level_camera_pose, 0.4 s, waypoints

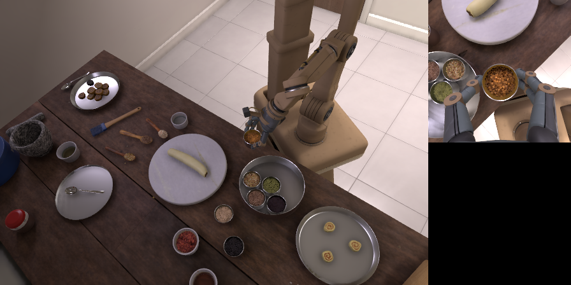R 18 780 516, -52 85 -7, -14 0 99, 49, tips 0 -32 122, 10 31 123, -10 33 123. Camera 874, -11 83 54, 99 13 0
R504695379448585493486500599049t500500500i500500500m500500500

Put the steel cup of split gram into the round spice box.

R525695347452588502506501600034t500510498i500493499m500491499
